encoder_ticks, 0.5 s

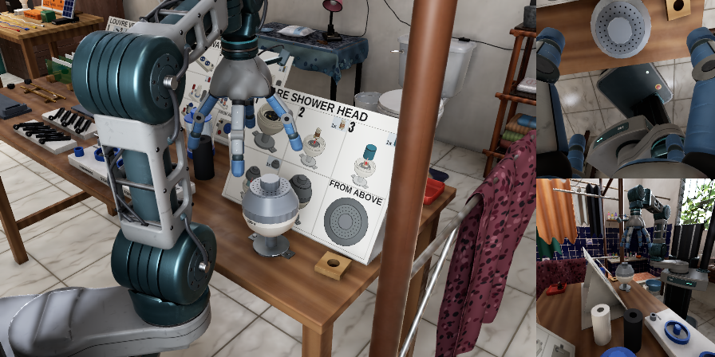R joints 70 -59 -10 98 -1 92 163, 388 -205 1057, 1 0 -100, -99 -12 -1, 160, tips 0 -93 158, 94 0 157, 0 94 157, -94 0 157. Torso joints 494. Base. Camera -381 -410 1446, 84 18 -51, 20 -98 -2
2840,1377,1930,3160,2041,3097,3902,160,0,-93,158,94,0,157,0,94,157,-94,0,157,494,0,0,2048

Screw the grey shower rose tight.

2847,1344,1894,3156,2084,3143,3772,160,0,-93,157,93,0,158,0,93,158,-93,0,157,494,0,0,2048
